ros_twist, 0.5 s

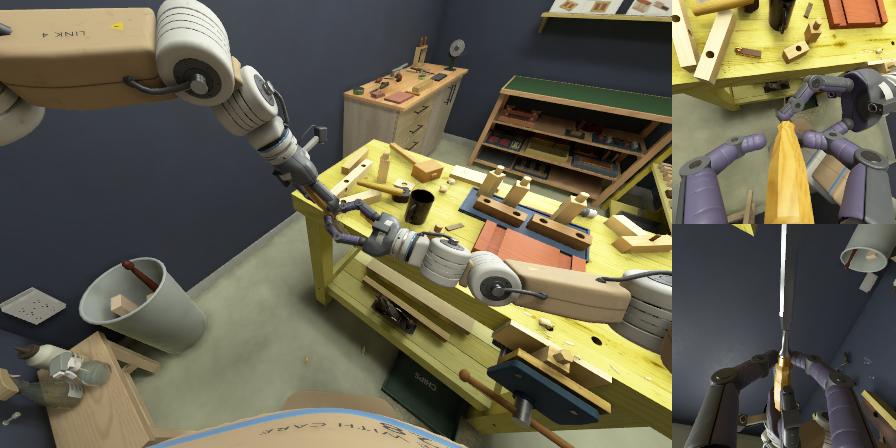R 453 35 1118, 51 86 -5, -82 46 -35, 10, tips 0 -13 145, 0 14 146. L 452 53 1140, 14 -42 -90, -69 -69 21, 36, tips 0 27 130, 0 -26 130. Base. Head 4 46. Camera 99 5 1456, 69 5 -72, 7 -100 0

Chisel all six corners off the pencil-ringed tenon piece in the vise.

right_twist: {linear: {x: 0.000, y: 0.000, z: 0.000}, angular: {x: 0.00, y: 0.00, z: 0.00}}
right_gripper: {position: 0.000}
right_thumb: {thumb_x: 0.000, thumb_y: 0.000, thumb_z: 0.000}
right_index: {index_x: 0.000, index_y: 0.000, index_z: 0.000}
left_twist: {linear: {x: -0.001, y: -0.001, z: -0.001}, angular: {x: 0.00, y: 0.00, z: 0.00}}
left_gripper: {position: 0.023}
left_thumb: {thumb_x: 0.000, thumb_y: -0.012, thumb_z: 0.000}
left_index: {index_x: 0.000, index_y: 0.016, index_z: 0.001}
cmd_vel: {linear: {x: 0.000, y: 0.000}, angular: {z: 0.000}}
head: {pan: 0.00, tilt: 0.00}
